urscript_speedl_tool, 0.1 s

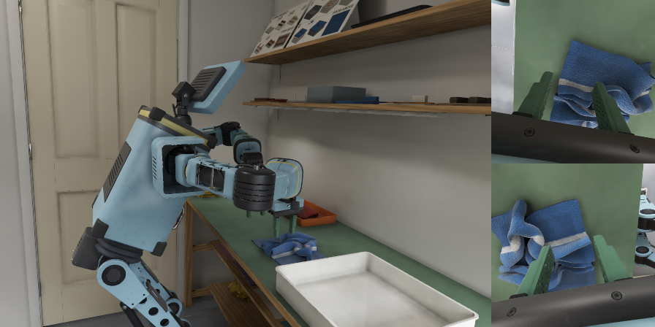R 148 421 1095, 1 99 11, -91 6 -42, 50. L 56 419 1277, 10 99 -8, 90 -6 43, 50. Base. Camera 1341, 1 17 99, 100 -4 0

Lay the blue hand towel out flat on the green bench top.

speedl(in_tool([0.028, 0.003, 0.129, 0.00, 0.00, 0.00]), a=5) # right
rq_move(139) # right
speedl(in_tool([0.009, 0.002, 0.131, 0.00, 0.00, 0.00]), a=5) # left
rq_move(140) # left
set_base([0.000, 0.000, 0.00])
